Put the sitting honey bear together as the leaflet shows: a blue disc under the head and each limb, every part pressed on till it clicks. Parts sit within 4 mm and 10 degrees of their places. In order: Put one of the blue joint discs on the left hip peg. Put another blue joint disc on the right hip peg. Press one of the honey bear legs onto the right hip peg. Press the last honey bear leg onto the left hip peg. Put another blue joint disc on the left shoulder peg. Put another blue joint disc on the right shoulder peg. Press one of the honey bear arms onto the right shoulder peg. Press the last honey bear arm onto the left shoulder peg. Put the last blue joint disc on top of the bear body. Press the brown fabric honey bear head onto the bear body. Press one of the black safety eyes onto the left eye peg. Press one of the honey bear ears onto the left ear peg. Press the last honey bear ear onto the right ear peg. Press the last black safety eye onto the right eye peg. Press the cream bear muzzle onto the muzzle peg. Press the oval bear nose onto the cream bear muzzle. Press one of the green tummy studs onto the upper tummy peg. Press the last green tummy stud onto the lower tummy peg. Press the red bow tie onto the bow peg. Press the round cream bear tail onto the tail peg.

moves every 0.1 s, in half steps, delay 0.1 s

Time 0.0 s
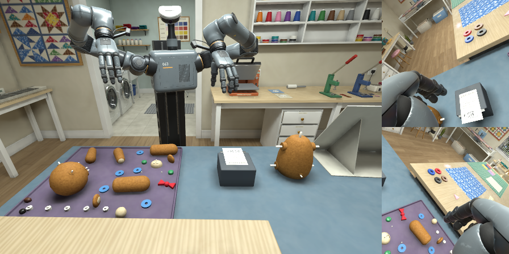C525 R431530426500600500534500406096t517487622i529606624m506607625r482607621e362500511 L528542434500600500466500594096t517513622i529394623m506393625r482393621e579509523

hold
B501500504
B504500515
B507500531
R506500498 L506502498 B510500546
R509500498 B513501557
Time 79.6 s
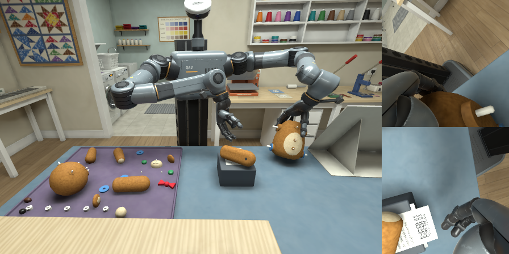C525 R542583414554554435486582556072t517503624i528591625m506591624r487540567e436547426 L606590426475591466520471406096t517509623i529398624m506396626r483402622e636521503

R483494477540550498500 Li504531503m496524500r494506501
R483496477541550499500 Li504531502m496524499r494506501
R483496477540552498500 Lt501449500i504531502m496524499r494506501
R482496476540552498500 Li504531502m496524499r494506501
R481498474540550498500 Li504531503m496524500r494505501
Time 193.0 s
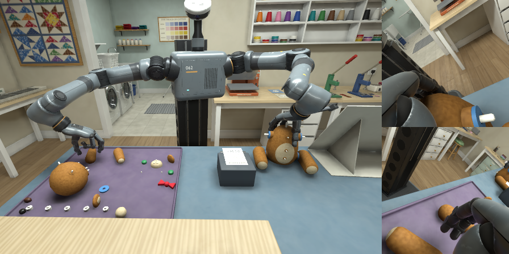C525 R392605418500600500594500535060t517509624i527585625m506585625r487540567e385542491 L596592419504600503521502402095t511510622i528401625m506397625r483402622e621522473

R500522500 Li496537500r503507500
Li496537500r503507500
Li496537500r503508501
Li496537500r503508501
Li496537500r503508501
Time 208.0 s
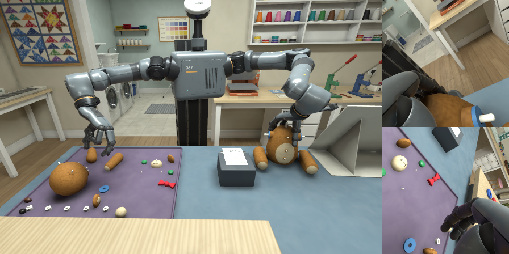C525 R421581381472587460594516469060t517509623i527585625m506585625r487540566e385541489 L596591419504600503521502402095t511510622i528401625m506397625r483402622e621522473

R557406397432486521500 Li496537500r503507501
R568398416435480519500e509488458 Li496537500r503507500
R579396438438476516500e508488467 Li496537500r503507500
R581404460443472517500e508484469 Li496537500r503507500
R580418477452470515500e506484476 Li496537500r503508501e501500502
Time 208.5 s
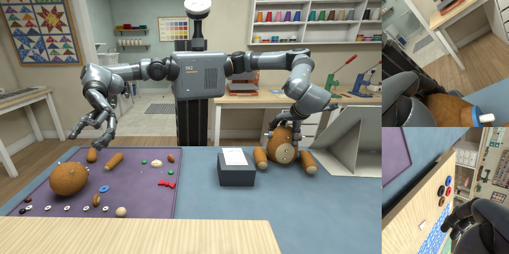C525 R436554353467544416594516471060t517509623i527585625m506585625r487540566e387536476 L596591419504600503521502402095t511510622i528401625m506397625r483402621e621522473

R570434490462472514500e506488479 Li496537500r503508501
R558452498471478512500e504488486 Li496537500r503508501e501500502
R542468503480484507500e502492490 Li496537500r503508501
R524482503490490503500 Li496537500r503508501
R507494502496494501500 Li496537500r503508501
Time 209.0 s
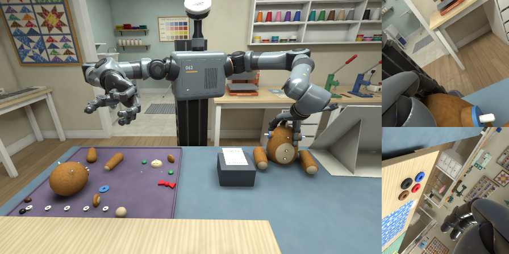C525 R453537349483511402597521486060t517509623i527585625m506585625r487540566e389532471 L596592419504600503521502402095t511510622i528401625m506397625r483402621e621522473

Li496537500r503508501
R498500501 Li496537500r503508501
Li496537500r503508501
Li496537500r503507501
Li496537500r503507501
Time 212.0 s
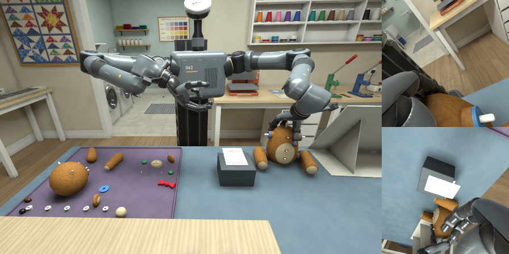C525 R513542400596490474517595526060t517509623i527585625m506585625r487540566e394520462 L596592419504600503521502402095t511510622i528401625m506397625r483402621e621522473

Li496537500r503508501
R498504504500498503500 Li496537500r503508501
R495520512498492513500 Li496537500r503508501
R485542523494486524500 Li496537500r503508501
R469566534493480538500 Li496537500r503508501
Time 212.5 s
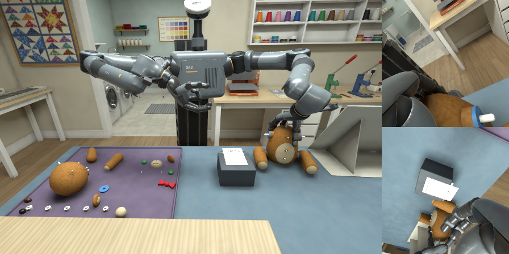C525 R512544401597494476513596526060t517509623i527585625m506585625r487540566e394520461 L596591419504600503521502402095t511510622i528401625m506397625r483402621e621522473

R447588540492476552500e498478510 Li496537500r503508501
R420602539492474565500e501472510 Li496537500r503508501
R388608535494474576500e500472513 Li496537500r503508501
R355604524495478583500e500470518 Li496537500r503507501
R329590514497484589500e498474520 Li496537500r503507501
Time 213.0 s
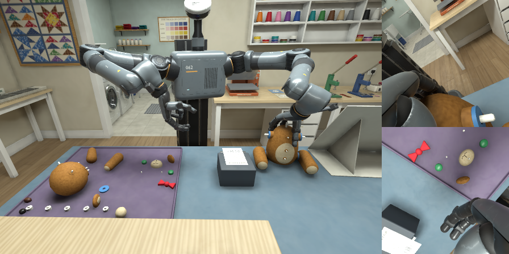C525 R494571412591542497459590516060t517509623i527585625m506585625r487540566e393514464 L596592419504600503521502402095t511510622i528401625m506397625r483402622e621522473

R313566509498492591500e497478521 Li496537500r503507501
R311540506498500588500 Li496537500r503507501
R324514505499504579500 Li496537500r503507501
R346496507500508571500 Li496537500r503507500
R376486508499510558500 Li496537500r503507500
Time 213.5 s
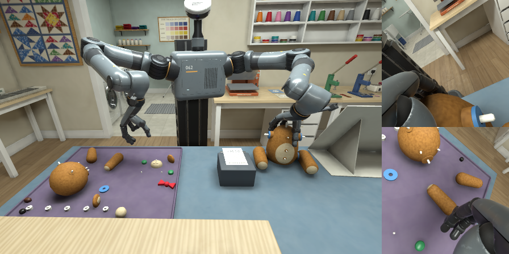C525 R443588415534594501407534512060t517509623i527585625m506585625r487540566e392508472 L596591419504600503521502402095t511510622i528401625m506397625r483402622e621522473

R409484507498508544500 Li496537500r503507500
R444488505498506528500 Li496537500r503508501
R477494504 Li496537500r503508501
R494498502501502504500 Li496537500r503508501
Li496537500r503508501
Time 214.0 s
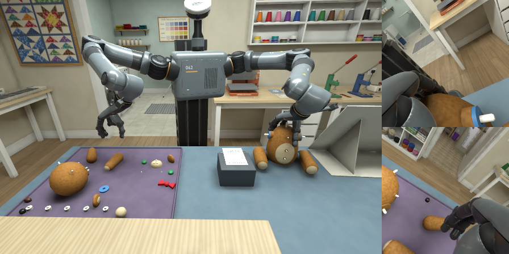C525 R421585417501600500402501518060t517509623i527585625m506585625r487540566e392506475 L596591419504600503521502402095t511510622i528401625m506397625r483402621e621522473

Li496537500r503508501
Li496537500r503508501
R500516500 Li496537500r503508501
R500540500 Li496537500r503508501
R500552500500498500500 Li496537500r503508501
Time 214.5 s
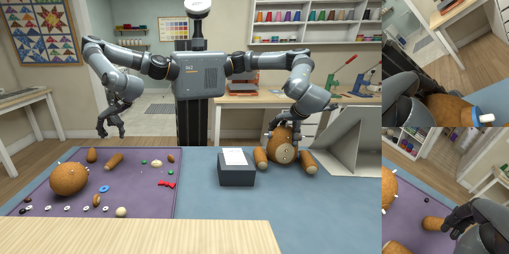C525 R421586417500600500402500518060t517509623i527585625m506585625r487540566e392507474 L596591419504600503521502402095t511510622i528401625m506397625r483402621e621522473

R500550500 Li496537500r503508501
R498532501 Li496537500r503507501
R498512501 Li496537500r503507501
Li496537500r503507501
Li496537500r503507501
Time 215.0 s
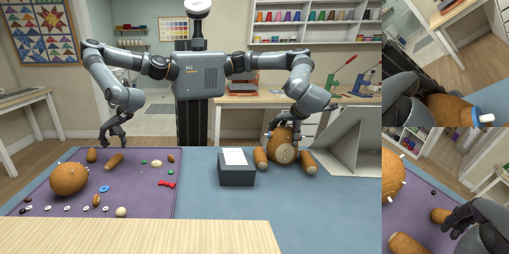C525 R421596417500600500402500517060t517509623i527585625m506585625r487540566e392510470 L596591419504600503521502402095t511510622i528401625m506397625r483402622e621522473

Li496537500r503507501
R500516506500504500500 Li496537500r503507501
R495540512498508501500 Li496537500r503507500
R493554511498508501500 Li496537500r503507500
R497558505 Li496537500r503507500
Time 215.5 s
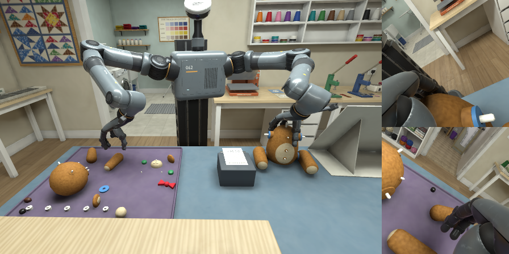C525 R420601418500600500402500520060t517509623i527585625m506585625r487540566e392511469 L596591419504600503521502402095t511510622i528401625m506397625r483402622e621522473

R500546503499502498500 Li496537500r503508501
R500530503 Li496537500r503508501
R498516501500500500500 Li496537500r503508501
Li496537500r503508501
Li496537500r503508501
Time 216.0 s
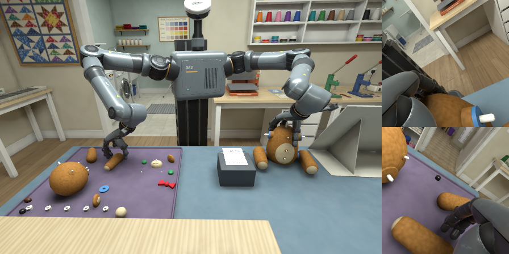C525 R420612419500600500403500522060t517509623i527585625m506585625r487540566e393516465 L596591419504600503521502402095t511510622i528401625m506397625r483402621e621522473

Li496537500r503508501
Rt500502500i500499500m500499500 Li496537500r503508501
Rt500506500i499495500m500495500 Li496537500r503508501
R501498502 Li496537500r503508501
Rt500505500i500495500m500495500 Li496537500r503508501
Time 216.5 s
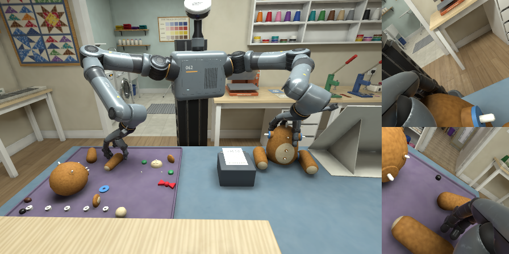C525 R420612419500600500403500522057t517511623i527584625m506584625r487540566e393516465 L596591419504600503521502402095t511510622i528401625m506397625r483402621e621522473

Rt500504500i500495500m500495500 Li496537500r503507501
Rt500504500i500495500m500495500 Li496537500r503507501
Ri500495500m500495500 Li496537500r503507501
Rt500503500i500495500m500495500 Li496537500r503507501
Rt500503500i500495500m500494500 Li496537500r503507501
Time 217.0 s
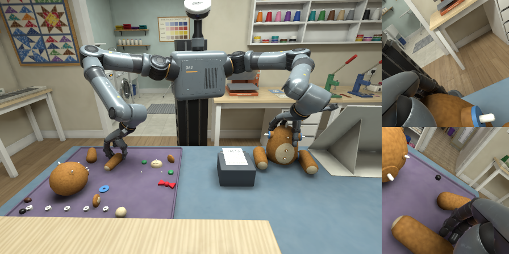C525 R420611419500600500403500522042t517517623i526576625m506575625r487540566e393516465 L596591419504600503521502402095t511510622i528401625m506397625r483402622e621522473

Rt500504500i500495500m500494500 Li496537500r503507500
Rt500499500i500501500m500494500 Li496537500r503507500
Rt501512498i500495499m500494498 Li496537500r503507500
Rt503531491i499486496m500487494r500500497 Li496537500r503508501
R498500501t504542484i498480494m500482491 Li496537500r503508501
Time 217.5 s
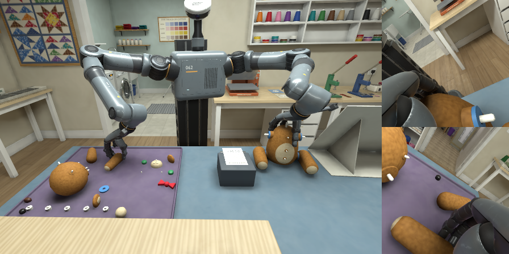C525 R420611419500600500403500522036t517518623i526572625m506570625r487540566e393516465 L596592419504600503521502402095t511510622i528401625m506397625r483402621e621522473

Rt503534489i499484495m500484493r500500497 Li496537500r503508501
Rt504535488i499482495m500482493r500500497 Li496537500r503508501
Rt504535488i498481495r500500497 Li496537500r503508501
Rt505537487m500481493r500500497 Li496537500r503508501
Rt505538486i498480494m500481492r500500497 Li496537500r503508501
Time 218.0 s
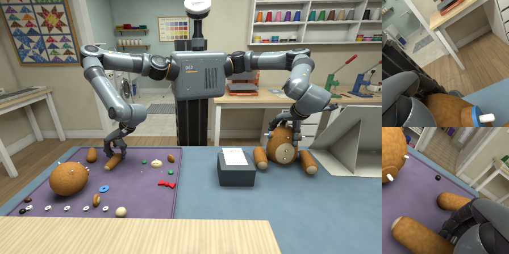C525 R420611419500600500403500522033t516521623i526571624m506570624r487540562e393516465 L596591419504600503521502402095t511510622i528401625m506397625r483402621e621522473

Rt505539485m500480492 Li496537500r503508501
R501480502t505540485i498479494r500501498 Li496537500r503508501
R501452502t505541484m500479491 Li496537500r503508501
R506420498499500496500i498478493r500501499 Li496537500r503508501
R513394494501502492500t506542483r500501499 Li496537500r503507501
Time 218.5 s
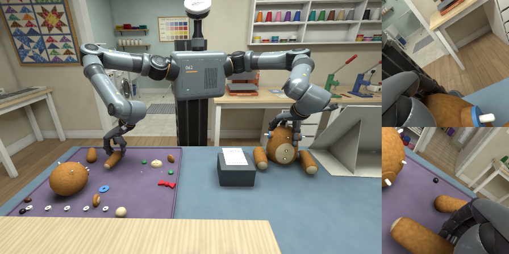C525 R420607419500600500403500522032t516521623i526570625m506570625r487541558e392514467 L596591419504600503521502402095t511510622i528401625m506397625r483402621e621522473

R522386489500502487500t507546480i498476492m500476490r500501499 Li496537500r503507501
R533386483500502482500t508547479m500476489r500501499 Li496537500r503507501
R546392477500504479500r500501499 Li496537500r503507501
R558400472501504476500 Li496537500r503507501
R571410469499502472500 Li496537500r503507500
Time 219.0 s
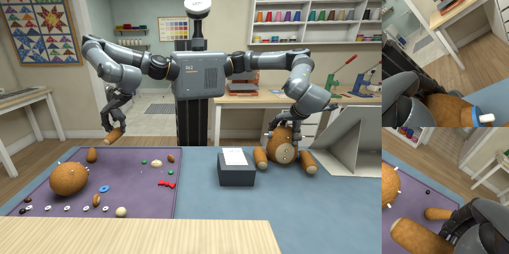C525 R428577415513599499404513525032t516521623i526570625m506570625r486542557e392505475 L596591419504600503521502402095t511510622i528401625m506397625r483402622e621522473

R579420467500504469500 Li496537500r503507500
R588428465498504467500 Li496537500r503507501
R595438467498504467500 Li496537500r503508501
R601450474499504464500e521508448 Li496537500r503508501
R607458478499504462500 Li496537500r503507501
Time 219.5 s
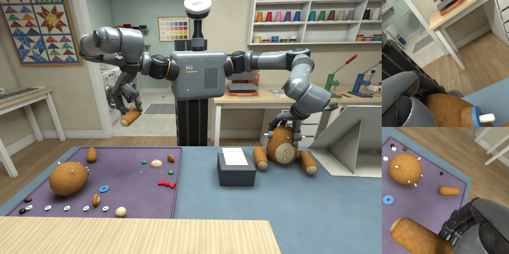C525 R452555405541591497413540528032t516521623i526570625m506570625r486543556e395508464 L596591419504600503521502402095t511510622i528401625m506397625r483402622e621522473

R612468486499506459500 Li496537500r503507501
R614480495499506459500 Li496537500r503507501
R615492505499506459500 Li496537500r503507501
R617502514498506457500 Li496537500r503507501
R616514525498506457500e507514486 Li496537500r503507501
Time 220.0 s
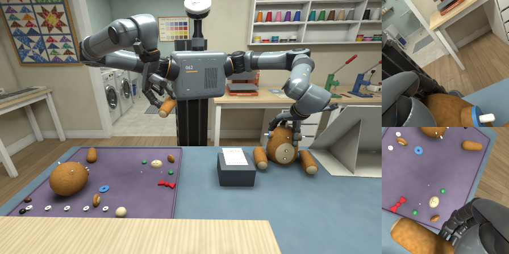C525 R484546402571571493434569531032t516521623i526570625m506570625r486543556e401512452 L596591419504600503521502402095t511510622i528401625m506397625r483402622e621522473

R612524536498504457500 Li496537500r503507501
R607534543498504460500 Li496537500r503507501
R604544548499506462500 Li496537500r503507500
R600554549499506464500 Li496537500r503507500
R595562550497504466500 Li496537500r503507500
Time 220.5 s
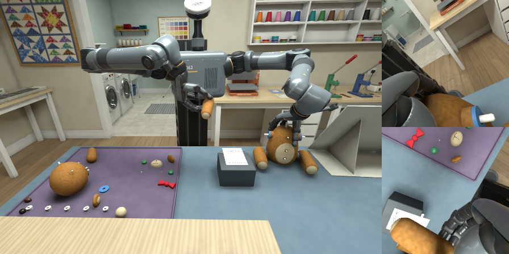C525 R516553411591540488466588532032t516521623i526570625m506570625r486543556e403518446 L596591419504600503521502402095t511510622i528401625m506397625r483402622e621522473

R592570550498504467500 Li496537500r503508501
R589578546500504469500 Li496537500r503508501
R585584538498502473500t509547478i498475491e543566464 Li496537500r503508501
R582590532499502477500e553566463 Li496537500r503508501
R578594523500502482500 Li496537500r503508501
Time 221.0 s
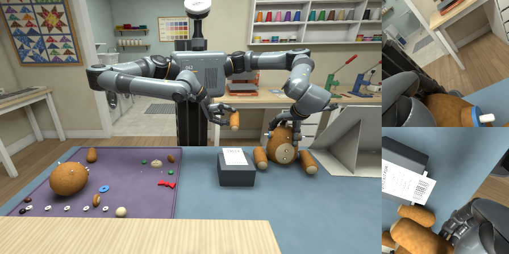C525 R542571422598512484494595532032t516521623i526570625m506570625r486543556e412534437 L596591419504600503521502402095t511510622i528401625m506397625r483402621e621522473

R573596514500502484500 Li496537500r503508501
R559584508499502490500 Li496537500r503508501
R539562503499502496500 Li496537500r503508501
R520538502 Li496537500r503508501
R505516503 Li496537500r503508501
